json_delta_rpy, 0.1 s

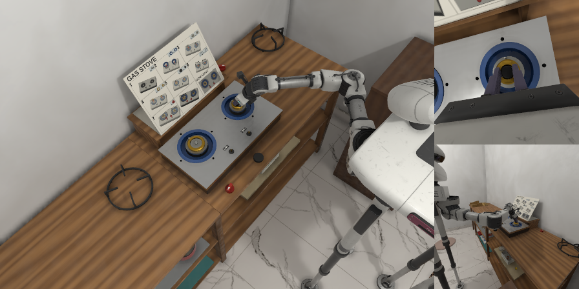R 851 6 926, 52 5 -85, 9 -100 0, 25. Base. Camera 89 754 2263, 42 -33 -85, -69 -72 -6

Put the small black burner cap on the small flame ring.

{"arm": {"grip": 0.45}}
